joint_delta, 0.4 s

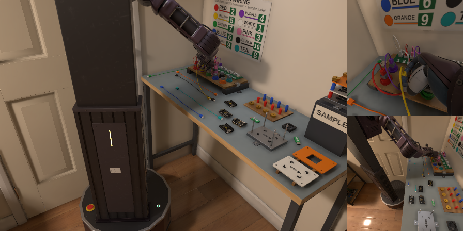R joints -25 51 1 89 1 -18 116, 401 -455 882, 60 33 -73, 49 -87 1, 3, tips 15 28 90, 15 49 92, 5 38 53, -9 37 47, -18 35 43. Torso joints 806. Base. Camera -1053 -221 1446, 85 -4 -53, -4 -100 1

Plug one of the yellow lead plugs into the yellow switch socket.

R510533463487520512491497t502518490i504482487m500500500r500500500l500500500 B500500500
